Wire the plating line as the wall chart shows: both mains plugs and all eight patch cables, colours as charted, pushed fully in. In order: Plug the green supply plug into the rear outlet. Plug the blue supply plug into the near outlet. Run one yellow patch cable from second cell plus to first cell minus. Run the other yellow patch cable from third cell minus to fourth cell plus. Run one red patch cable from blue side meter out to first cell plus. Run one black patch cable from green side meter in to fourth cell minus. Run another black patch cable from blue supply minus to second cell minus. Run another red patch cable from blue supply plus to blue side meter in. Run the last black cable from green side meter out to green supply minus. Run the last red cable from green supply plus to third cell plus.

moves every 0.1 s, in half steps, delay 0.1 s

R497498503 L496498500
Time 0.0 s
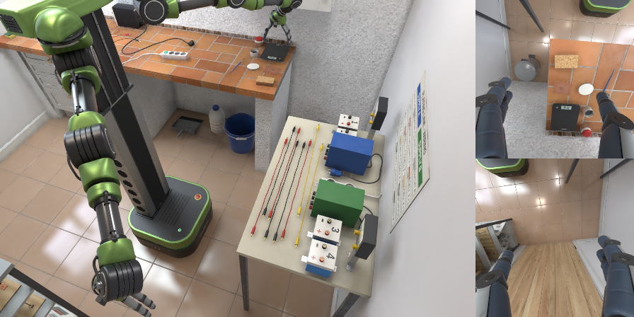C549 R413717317500600500593500463126t500425646i512574647m488574647e398638388 L546717663500600500407500537126t500575645i512426647m488426647e487638620

R497494503 L494494500
R496480505e502486501 L494480500e501486498
R496460505e502462501 L496460500e501464498
R496440505e502444501 L494442500e501448498
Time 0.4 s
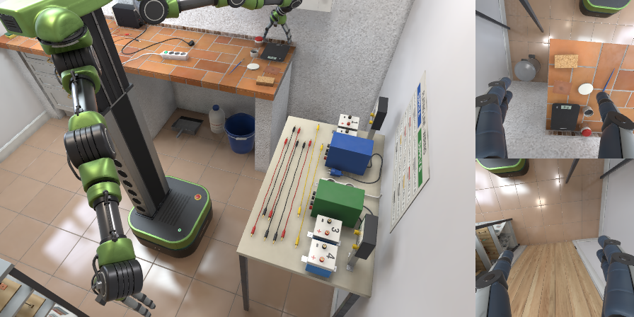C549 R413716317500600500593500463126t500425646i512574647m488574647e398638388 L546716663499600500407499537126t500575645i512426647m488426647e487637620

R496436505e502442501 L494436500e501444498
R497434503e502444501 L494434500e501442498
R496438505e502448501 L494436498e501446498
R497446503e503456503 L496444498e500452496
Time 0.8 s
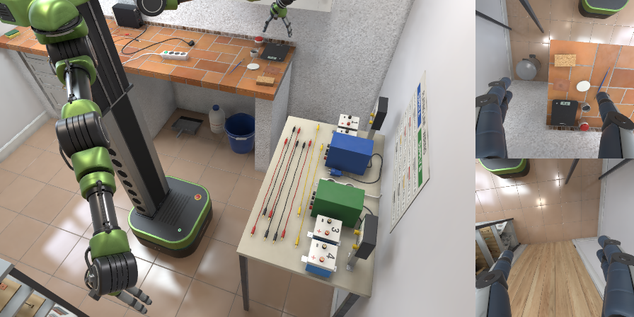C549 R413705317500600500593500463126t500425646i512574647m488574647e398625388 L545705663499600500407500537126t500575645i512426647m488426647e487625620

R497460503e503472503 L496460498e500472496
Re500490504 Le497492497
hold
hold
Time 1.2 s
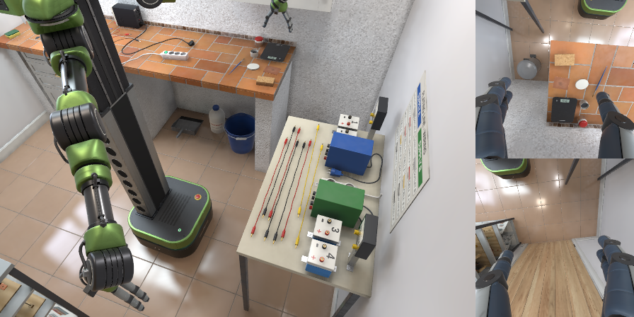C549 R413700317500600500593500463126t500425646i512574647m488574647e398621388 L546700663500600500407500537126t500575645i512426647m488426647e487621620

hold
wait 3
L499502497501500498500
L503506497502498496500
L511512494505498493500
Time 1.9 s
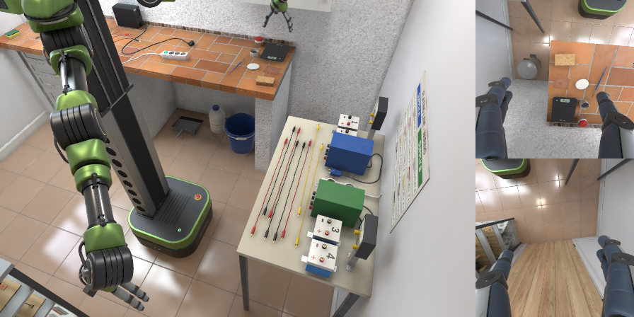C549 R413700317500600500593500463126t500425646i512574647m488574647e398621388 L546700663500600500407500537126t500575645i512426647m488426647e487621620

L518518492506496492500
L524522488507494488500e501544483
L528530485510492487500e498554480
L531532482511492483500e502554479
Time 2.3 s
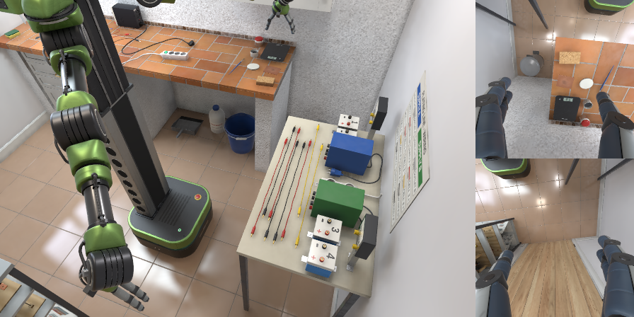C549 R413700317500600500593500463126t500425646i512574647m488574647e398622388 L550704662505600503406503534126t500575645i512426647m488426647e487627618

R496498505 L534536480512492481500e496566472
L537540474511490479500e491572470
L538542470512488475500
L539544464513488473500
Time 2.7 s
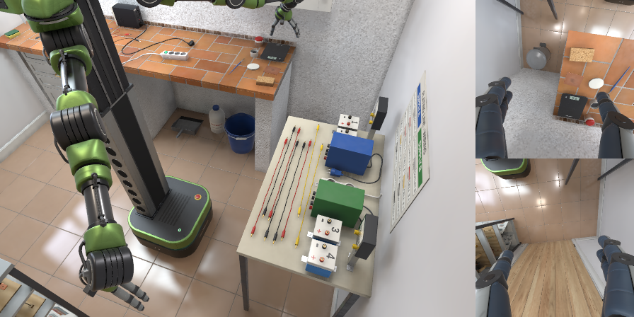C549 R413700317500600500593500463126t500425646i512574647m488574647e398621388 L556710659514598510405510530126t500575645i512426647m488426647e486636615

L536544461514486471500
L532544455513486469500
L528542449514484467500
L520540446512482466500
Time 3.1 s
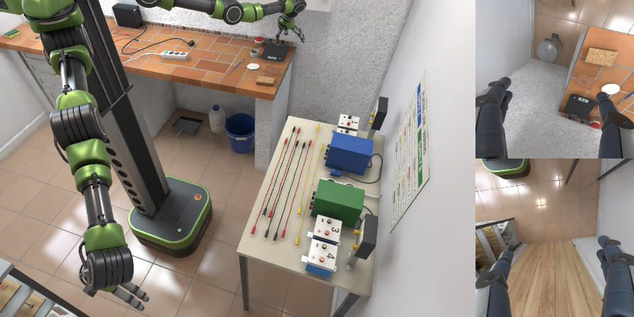C549 R413700317500600500593500463126t500425646i512574647m488574647e398621388 L564718651530593520406525523126t500575645i512426647m488426647e482656607

L514536441511482463500
L504532437510480461500
L494526430508480460500
L482518428506478459500
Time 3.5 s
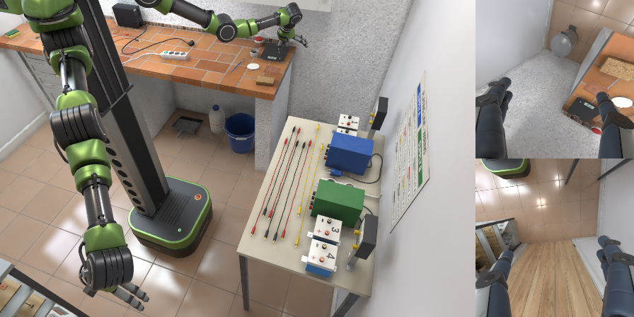C549 R413700317500600500593500463126t500425646i512574647m488574647e398621388 L566722643543585529410540517126t500575645i512426647m488426647e476668601

L471512423504478458500
L455506430500480457500
L443502450497486455500
L427496483494494456500
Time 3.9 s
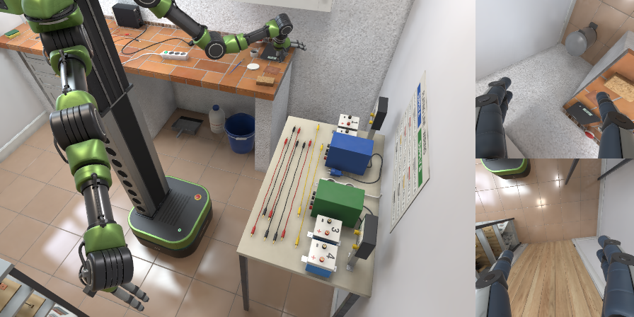C549 R413700317500600500593500463126t500425646i512574647m488574647e398621388 L562724631558573537420559508126t500575645i512426647m488426647e463684592

L414488504490502455500
L407490485481504456500
L401500436464504457500
L400508381447502461500
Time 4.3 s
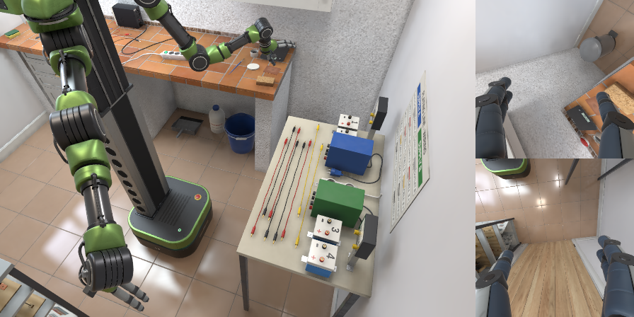C549 R413700317500600500593500463126t500425646i512574647m488574647e398621388 L548723627575558531439579501126t500575645i512426647m488426647e436701587

L396506349436502465500
L390492336430504469500
L382478335428504475500
L375464336427506479500
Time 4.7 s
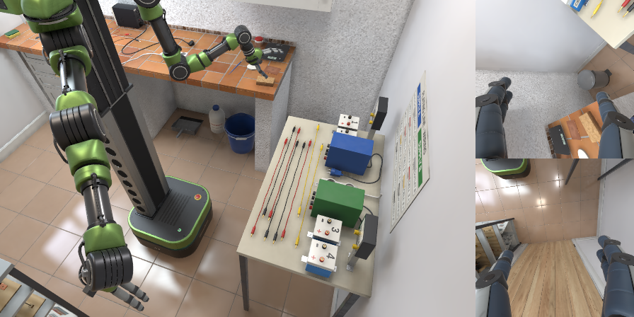C549 R413700317500600500593500463126t500425646i512574647m488574647e398621388 L533723605585551514453585476126t500575645i512426647m488426647e418706582

L373462329422508490500
L376476317416510504500
L380492308415514523500
L379506310418518537500
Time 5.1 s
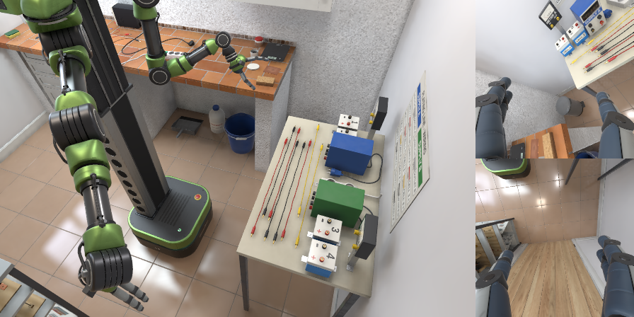C549 R413700317500600500593500463126t500425646i512574647m488574647e398621388 L514718576587548490456570444126t500575645i512426647m488426647e395707576

L376506322423522546500
L372502337429526551500
L368496357437528552500
L367490376445528551500
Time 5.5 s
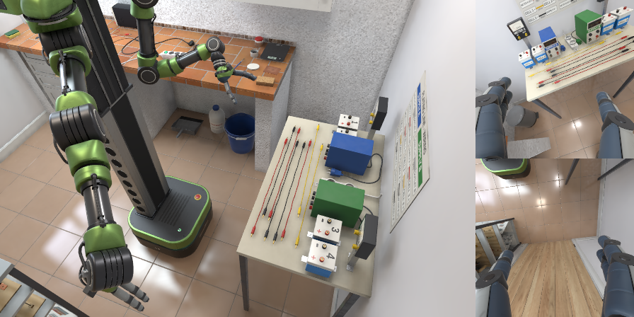C549 R413700317500600500593500463126t500425646i512574647m488574647e398621388 L495718547572556460437530428126t500575645i512426647m488426647e383705576

L372484396452526547500
L380482414459526546500
L391480429465524542500
L402480443471524538500
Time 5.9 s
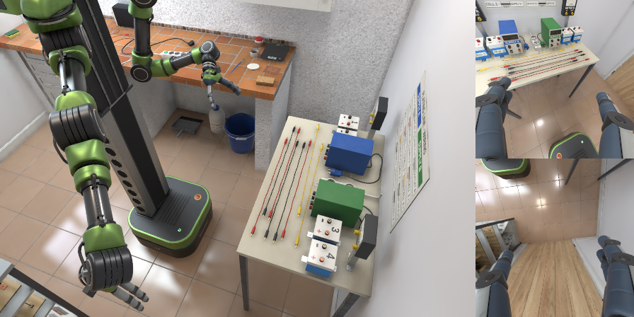C549 R413700317500600500593500463126t500425646i512574647m488574647e398621388 L474716530551559437425494434126t500575645i512426647m488426647e376703578

L416480457476520531500
L430482469480518527500
L445484477485514520500
L460490486489510515500
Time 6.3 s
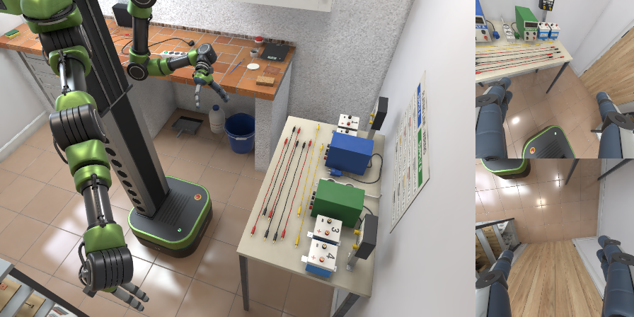C549 R413700317500600500593500463126t500425646i512574647m488574647e398621388 L461713522534558425421473444126t500575645i512426647m488426647e372702580

L475494492
L487496499
hold
hold
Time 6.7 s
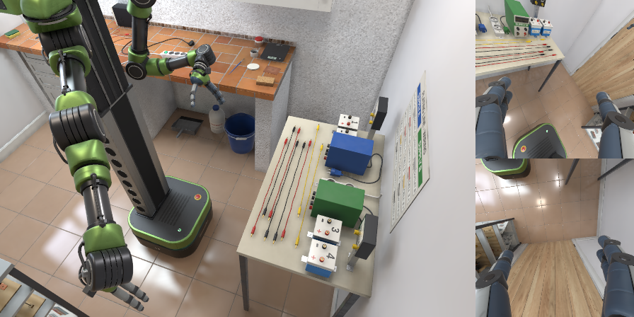C549 R413700317500600500593500463126t500425646i512574647m488574647e398621388 L457712520528556422421468448126t500575645i512426647m488426647e371701581

hold
hold
hold
L498500506
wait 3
L498498504
R502498505
R514504508497498501500
R535514510494498500500
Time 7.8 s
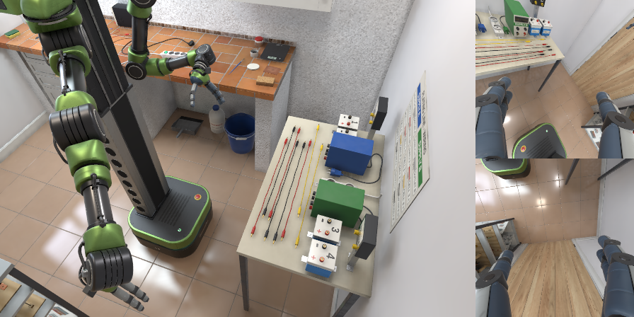C549 R413700317500600500593500463126t500425646i512574647m488574647e398623388 L457712520528556422421467448126t500575645i512426647m488426647e370701580

R559524514489496500500
R584534522485494500500
R608544531482492501500e557568541
R631552543478490500500e565588553
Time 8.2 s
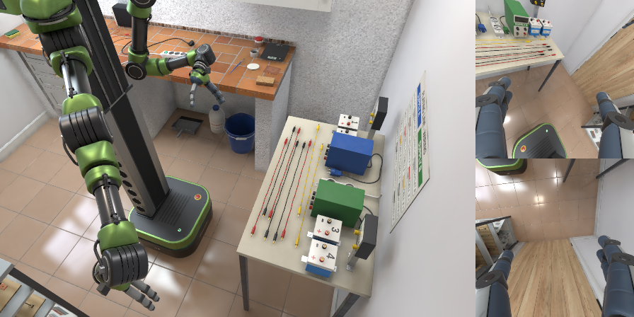C549 R423705319499600495594499465126t500425646i512574647m488574647e404627392 L457712520528556422421468448126t500575645i512426647m488426647e370701580

R650562557475488498500e569610569
R663568576471488497500e572614583
R672572597467486495500e571618601
R678574621466486493500e564622617
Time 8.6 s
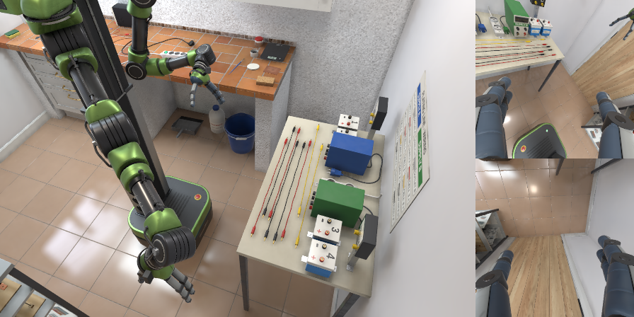C549 R447715327500598481596494472126t500425646i512574647m488574647e415645404 L457712520528556422421468448126t500575645i512426647m488426647e370701580

R677572644464486487500
R669570669463484485500
R656564689465484481500
R637560708466484477500
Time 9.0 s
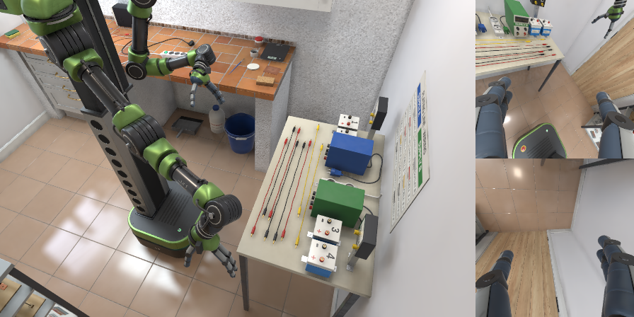C549 R475726349508592463597484482126t500425646i512574647m488574647e423666426 L457712520528556422421467448126t500575645i512426647m488426647e370701580

R620556729471488471500
R602554752480492464500
R576548767490498457500
R548542773497500455500
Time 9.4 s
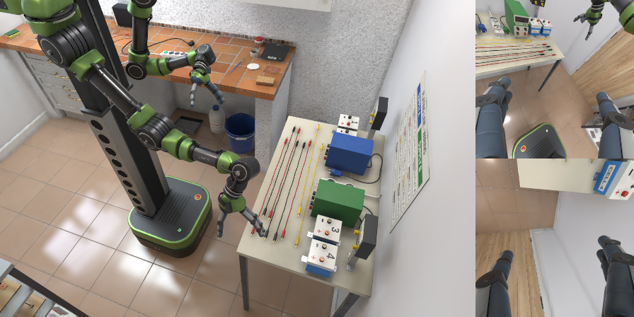C549 R495735385525583450594467491126t500425646i512574647m488574647e418685451 L457712521528556422421467448126t500575645i512426647m488426647e370701580

R519534765503502456500
R492526752508502460500
R468518731513502464500
R451510709515502469500
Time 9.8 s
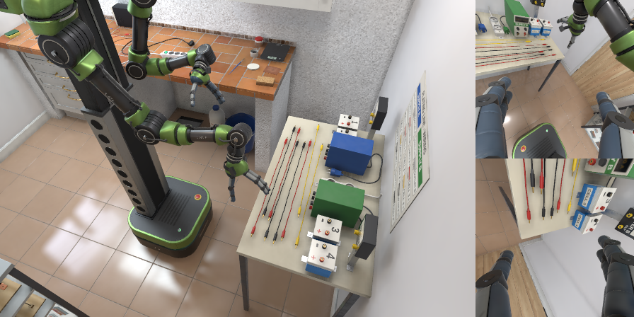C549 R499740422541576450585448490126t500425646i512574647m488574647e407695466 L457712521528556422421467448126t500575645i512426647m488426647e370701580

R439504685517502475500
R433500658515500478500
R433498632516500483500
R439496607514500486500
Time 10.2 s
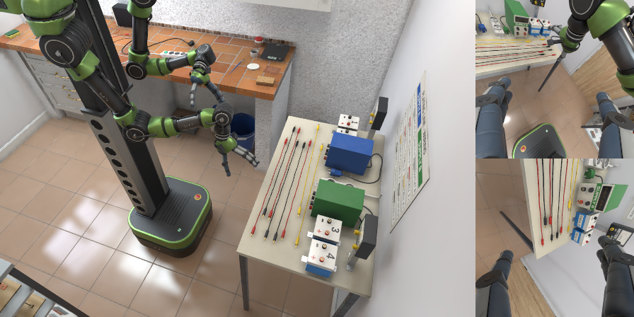C549 R491741453552572455576436485126t500425646i512574647m488574647e390703475 L457712521528556422421467448126t500575645i512426647m488426647e371701580

R447494582513500490500
R459494559509500493500
R472496536507500494500
hold
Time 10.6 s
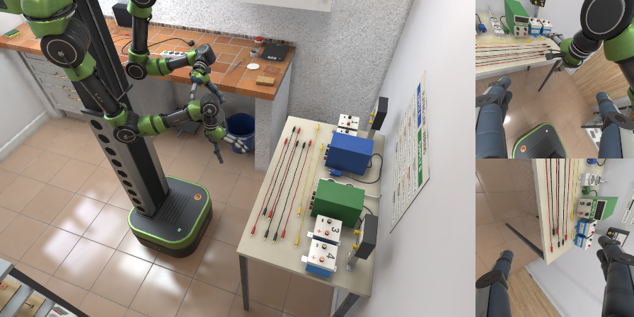C549 R482741468557572459571433481126t500425646i512574647m488574647e379706477 L457712521528556422421467448126t500575645i512426647m488426647e371701580

hold
hold
hold
hold
R497498501
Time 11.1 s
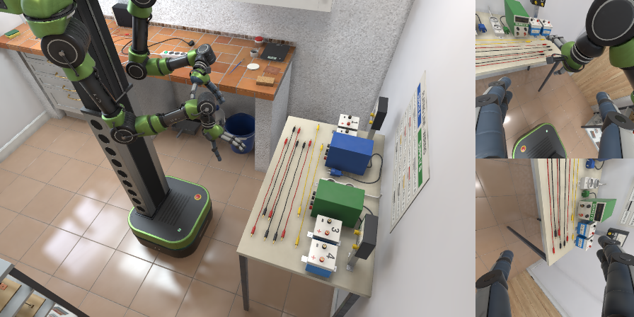C549 R481741470558572461570432479126t500425646i512574647m488574647e377706477 L457712521528556422421467448126t500575645i512426647m488426647e371701580

hold
R495496502
hold
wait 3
R483502495502500496500t500508500i500492500m500492500 L490500487503500499500t500492500i500509500m500509500
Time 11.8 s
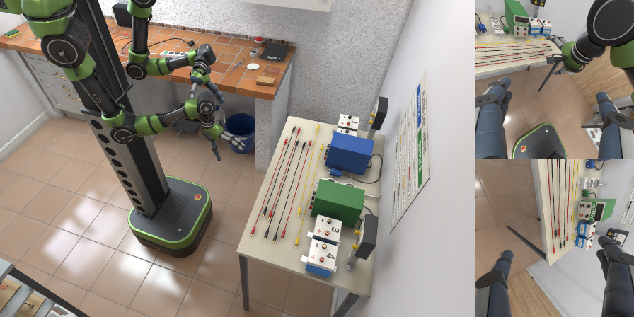C549 R480740471558572461570432479126t500425646i512574647m488574647e377706477 L457712521528556422421467448126t500575645i512426647m488426647e371701580

R465504490503498493500t500512500i500488500m500488500 L481502473505500498500t500488500i500512500m500512500
R437504480505494487500t500511500i500489500m500489500 L464504446510502497500t500488500i500511500m500511500
R417498481507492483500t500510499i500490499m500490499 L449506429515502495500t500489499i500511499m500511499
R421486498510494487500t500511500i500489500m500489500 L451506441513502495500t500489500i500511500m500511500
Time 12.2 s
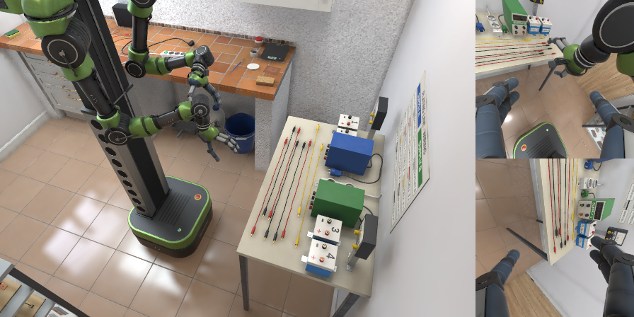C549 R473741468562569464567429479106t500438646i512561647m488561647e366707476 L453713514528560425421471447105t500562646i512439647m488439647e369701586

R441474523511498494500t500511500i500489500m500489500 L465506468t500489500i500511500m500511500
R469472559506502500500t500512500i500488500m500488500 L499500517498500499500t500488500i500512500m500512500
R490480582500504504500t500511500i500489500m500489500 L530498553490500504500t500488500i500512500m500512500
R502488585496506505500t500511500i500489500m500489500 L542494567485500505500t500489500i500512500m500512500
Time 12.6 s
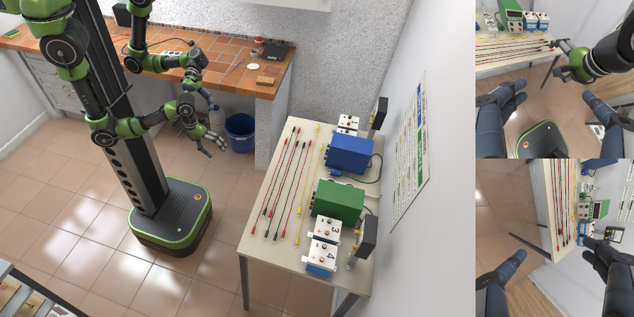C549 R466737473564569467565428477082t500450646i512549647m488549647e359707475 L450713512529561426420473447081t500550646i512452647m488452647e368700591

R503496566t500503500i500497500m500497500 L538492559485500505500t500488500i500512500m500512500
R502498542t500513498i500490499m500490499 L523494538t500488500i500512500m500512500
Rt500502500i500498500m500498500 Lt500488500i500512500m500512500
Rt500513498i500490499m500490499 Lt500488500i500512500m500512500
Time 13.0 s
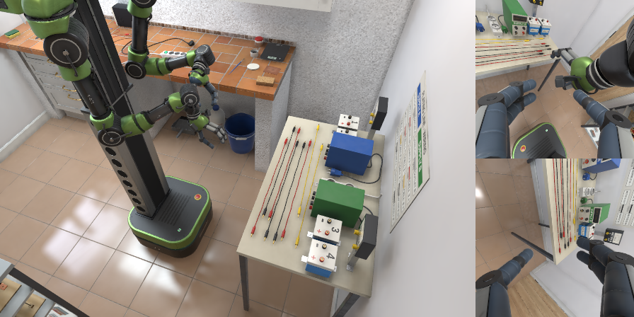C549 R467737483562570464566429476062t500460645i512540646m488540646e363707475 L456712520527556422421467449054t500536646i512465647m488465647e370701581

R496498500500500500500t500498500i500501500m500501500 Lt500497499i500503499m500503499
Rt500498500i500501500m500501500 Lt500487497i500510498m500510498
Lt500498500i500502500m500502500
R500500500 Lt500488497i500509498m500509498
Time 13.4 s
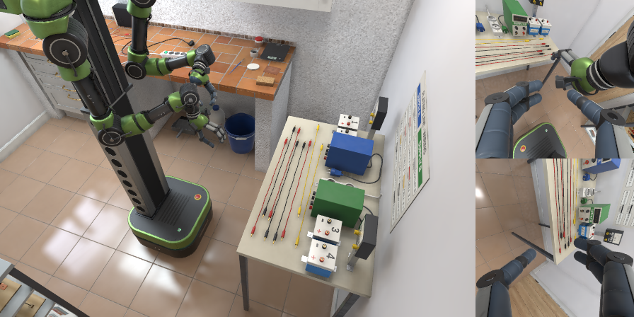C549 R466737484562570464566429476060t500461645i512538646m488538646e364707476 L456712521527556422421467449030t500523644i512476646m488476646e370701581

Lt500501501i500501501m500501501
L498498499t500494498i500505499m500505499
L497498497t500488496i500510498m500510498
Lt500503502i500499501m500499501
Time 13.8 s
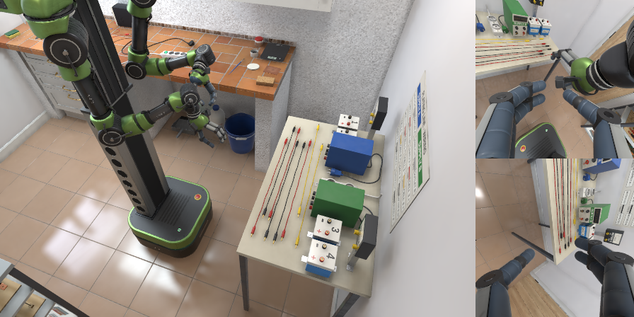C549 R466737484562570464566429477061t500460645i512539646m488539646e364707476 L456712521527556422421467449020t500518643i512481645m488481645e370701581

hold
L498500499t500510503
hold
hold
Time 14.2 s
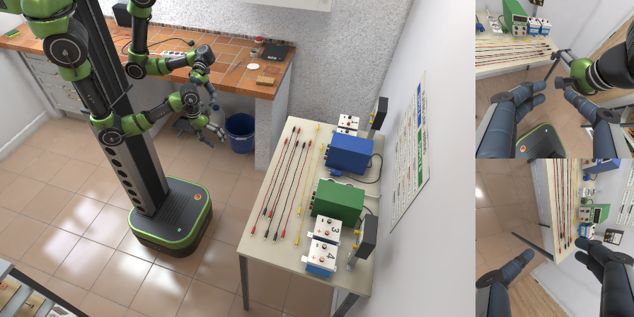C549 R466737484562570464566429477061t500460645i512539646m488539646e364707476 L456712520527556422421467449029t500524645i512478647m488478647e370701581

Li500499500m500499500
B502500500
B507501500
B514502500
B522504499
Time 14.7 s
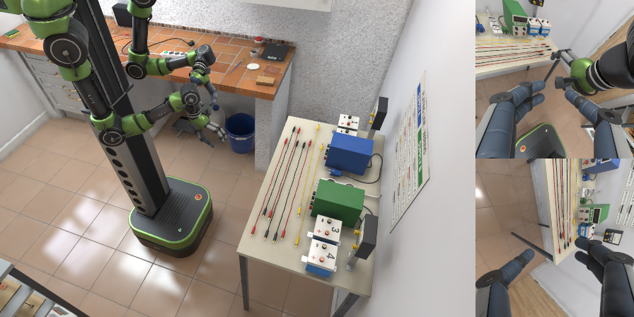C549 R467736483562570464566429477061t500460645i512539646m488539646e365707475 L457712520528556422421468449030t500524645i512477647m488477647e371701581

B529505499
B536506499
B543506500
B549507499
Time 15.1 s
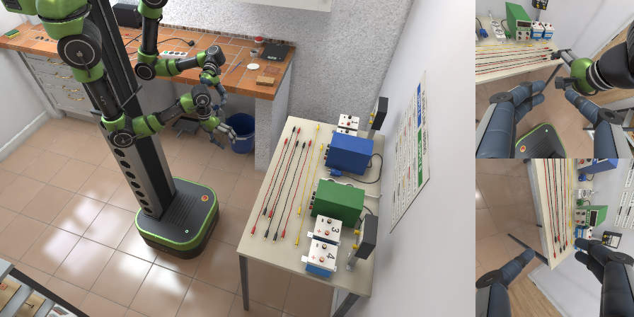C549 R481736480562570464566429476061t500460645i512539646m488539646e376707473 L470712517527556422420467449030t500524645i512477647m488477647e383701578

B553508499
B556509499
R500500500 B560509499
B563510498
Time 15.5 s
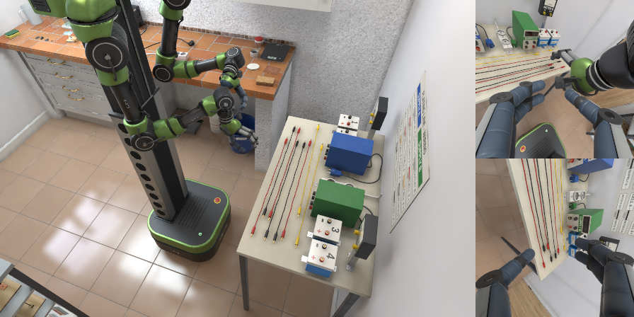C549 R503737474562570464566429476061t500460645i512539646m488539646e398707468 L493712511527556422420467449030t500524645i512477647m488477647e405701573

B564510498
B564510499
B563509499
B562509499
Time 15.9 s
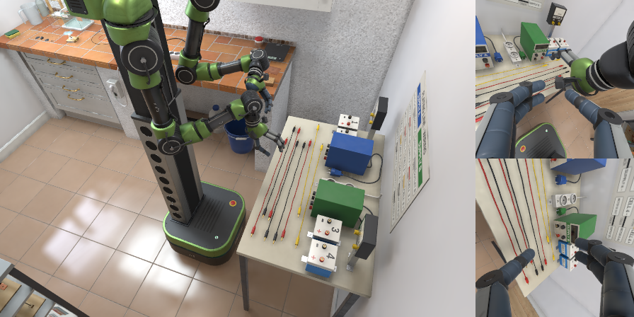C549 R530737468562570463566429476061t500460645i512539646m488539646e424707461 L520712505527556422420467449030t500524645i512477647m488477647e432701567

B560509499
B556509499
B552508499
B547508499
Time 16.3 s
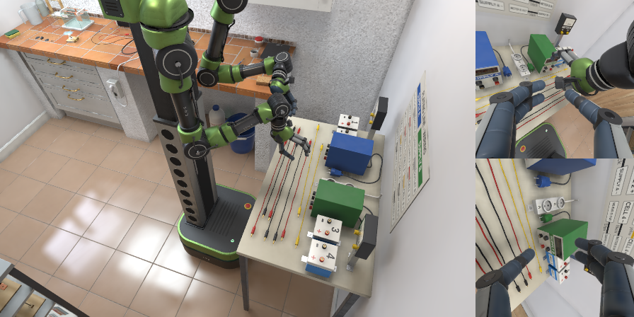C549 R555737461561570463566429476061t500460645i512539646m488539646e449707455 L545712498526556422420467450030t500524645i512477647m488477647e457701561

B542507499
B535505499
B528504499
B521503500
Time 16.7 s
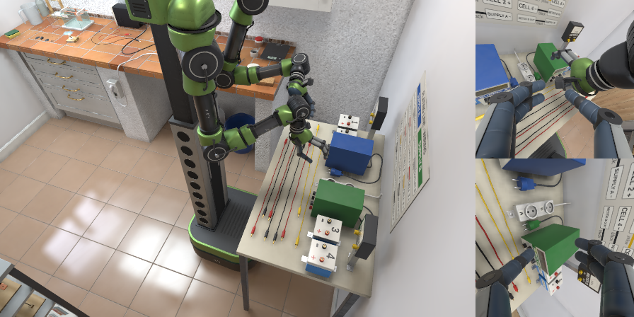C549 R572737457561570463566429476061t500460645i512539646m488539646e467707451 L562712494526556422420467450030t500524645i512477647m488477647e475701556

B514502500
hold
hold
hold
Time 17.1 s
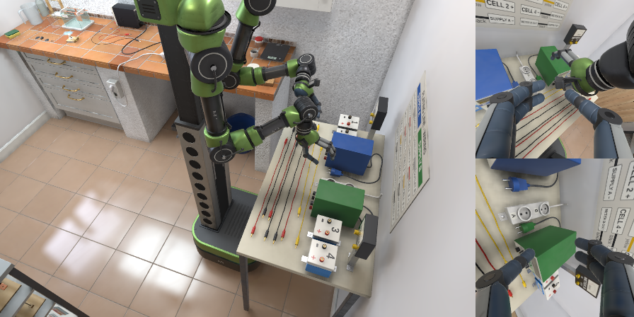C549 R576737456561570463566429475061t500460645i512539646m488539646e473707449 L566712493526556422420467450030t500524645i512477647m488477647e481701555

hold
hold
hold
hold
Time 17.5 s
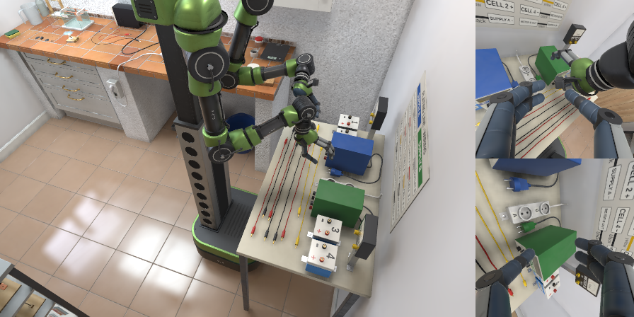C549 R575737456561570463566429475061t500460645i512539646m488539646e473707450 L566712493526556422420467450030t500524645i512477647m488477647e481701555

hold
hold
hold
R503512499501500503500 L500502494
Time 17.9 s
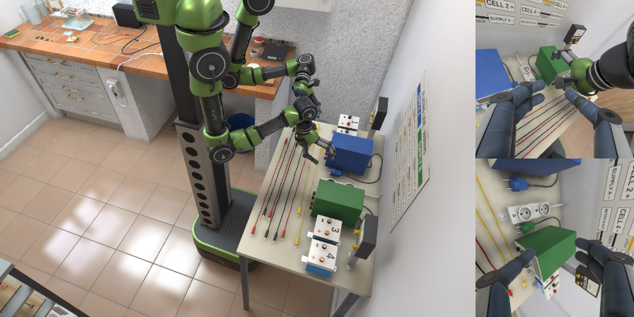C549 R576737456561570463566429475061t500460645i512539646m488539646e473707450 L566712493526556422420467450030t500524645i512477647m488477647e481701555

R512530496504500510500 L508506486502502501500
R527562492509500521500 L514516477504502500500
R539590488511500531500 L518524473
R547612485514500538500 L512532477502496496500
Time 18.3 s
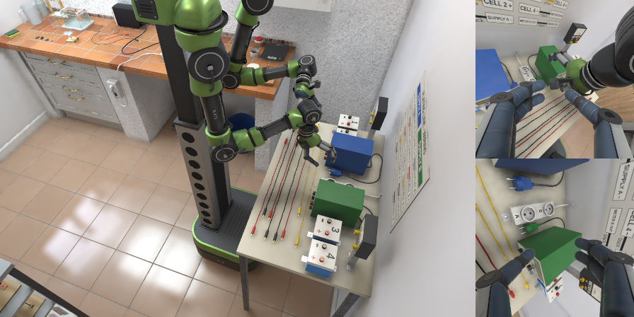C549 R578743455557575465570434474061t500460645i512539646m488539646e476707450 L567713490525557422419468450030t500524645i512477647m488477647e483702556

R552622485517500544500 L502536484500494496500
R549622481519500544500 L493540491498492495500
R540614475518500546500 L487540495500492496500
R528594468518500546500 L486536497499492497500
